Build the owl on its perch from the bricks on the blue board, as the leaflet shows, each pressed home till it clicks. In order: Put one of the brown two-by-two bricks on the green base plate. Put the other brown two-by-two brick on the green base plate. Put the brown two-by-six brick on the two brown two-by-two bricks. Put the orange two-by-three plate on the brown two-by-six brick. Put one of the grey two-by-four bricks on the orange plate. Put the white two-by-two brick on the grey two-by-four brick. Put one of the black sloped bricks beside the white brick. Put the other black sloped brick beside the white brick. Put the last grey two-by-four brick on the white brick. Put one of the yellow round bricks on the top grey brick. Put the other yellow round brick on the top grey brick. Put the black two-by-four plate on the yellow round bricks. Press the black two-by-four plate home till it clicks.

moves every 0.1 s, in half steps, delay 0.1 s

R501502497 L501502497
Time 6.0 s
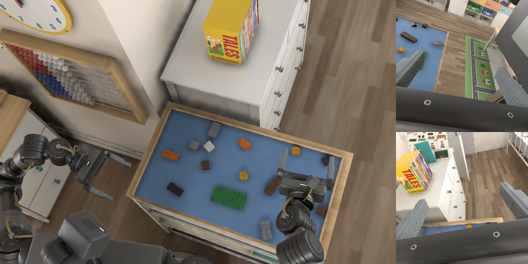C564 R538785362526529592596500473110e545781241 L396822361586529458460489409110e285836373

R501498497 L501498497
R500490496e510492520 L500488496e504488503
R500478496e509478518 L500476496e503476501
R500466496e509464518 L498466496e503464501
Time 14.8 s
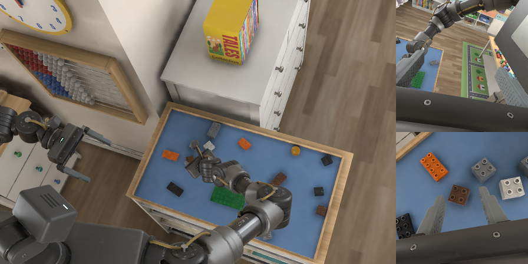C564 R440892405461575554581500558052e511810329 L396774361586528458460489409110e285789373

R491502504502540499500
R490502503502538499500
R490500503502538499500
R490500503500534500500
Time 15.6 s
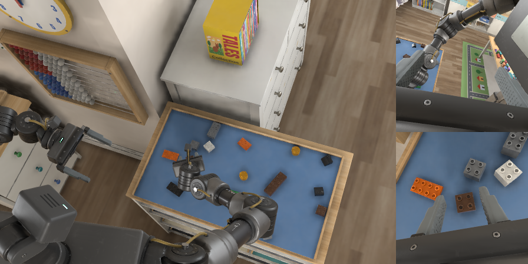C564 R437892407487575565598500520052e501819327 L395774361586528458460489409110e285789373

R501502497500500500500
R501504497
R499518498
R499532498
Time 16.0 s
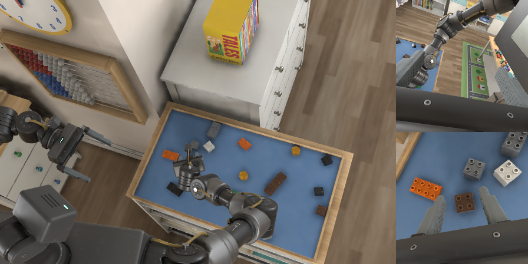C564 R438893407487575565598500519052e501819327 L396774361586528458460489409110e285789373

R499538498
R502536499
R501522497
R501508497
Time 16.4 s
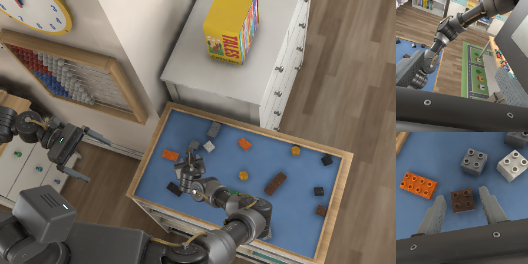C564 R437900407487575565598500520052e497821326 L396774361586528458460489409110e285789373

hold
R501500497500500500460
R499500498500500500460
R501500497500500500460
R501500497500500500460
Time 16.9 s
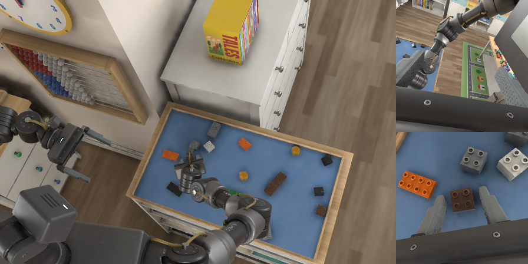C564 R437900407487575565598500520046e497821326 L396774361586528458460489409110e285789373

R501500497500500500469
hold
hold
hold
R501478497
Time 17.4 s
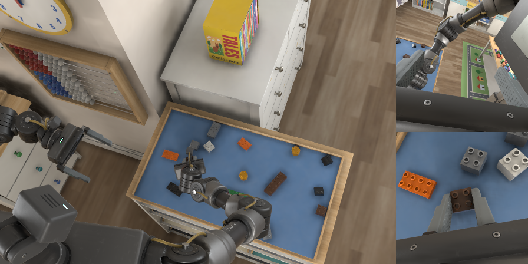C564 R437900407487575565598500520031e497821326 L396774361586528458460489409110e285789373

R505458493500502500500
R526456471500514500500
R546470445500524500500
R560486427503532501500
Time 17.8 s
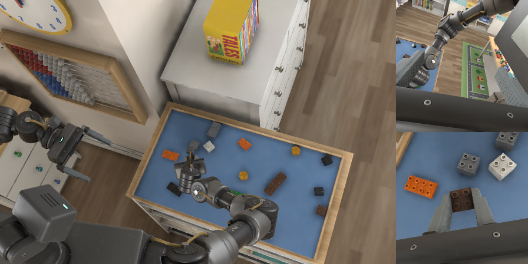C564 R442892402493575566599500511031e504819323 L396774361586528458460489409110e285789373

R565498420502534499500
R567504419502536499500
R567504419502536499500
R567510419500536500500
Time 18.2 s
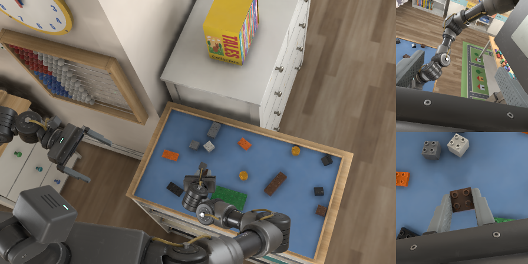C564 R454891388507575566599501489031e510820315 L396774360586528458460489409110e285789373

R562514424499534498500
R549516437501528497500
R535516453502520499500
R518510473
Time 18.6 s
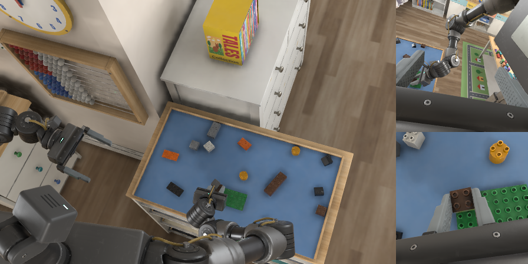C564 R466894374521575563595501468031e512820310 L396774360586528458460489409110e285789373

R505504488
hold
hold
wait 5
R496502491
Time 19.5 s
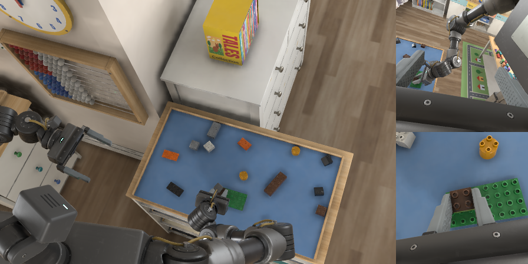C564 R467895373522575563594501466031e512821309 L396774361586528458460489409110e285789373

R495506485500502500500
R496508487
R496508493
R498508496
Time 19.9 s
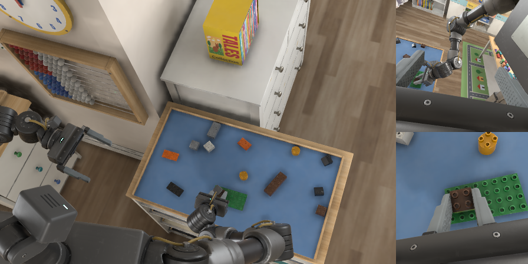C564 R467896371523575562594501465031e511822308 L396774361586528458460489409110e285789373

R500508496
R500508496
R498508496
R498508496
